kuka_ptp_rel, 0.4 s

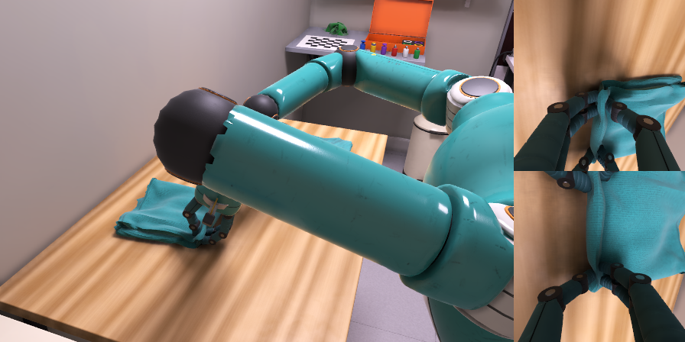R joints 109 61 -77 109 70 -73 68, 572 -113 23, 35 8 -93, 92 14 36, 3, tips 0 -13 146, 12 6 148, -12 7 147. L joints 138 42 -111 103 -97 55 102, 551 7 22, 34 -6 -94, 93 15 33, 4, tips 0 14 147, 12 -6 148, -12 -6 147. Torso joints 338. Base. Camera 213 616 572, 30 -81 -50, -93 -36 2

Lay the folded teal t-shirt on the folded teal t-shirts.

R: PTP_REL {A1 1.32, A2 -0.18, A3 0.80, A4 -1.08, A5 2.49, A6 -1.60, A7 -1.39}
R: GRIP(0.0)
L: PTP_REL {A1 0.67, A2 0.81, A3 1.17, A4 -0.94, A5 3.16, A6 1.01, A7 -3.07}
L: GRIP(0.0)
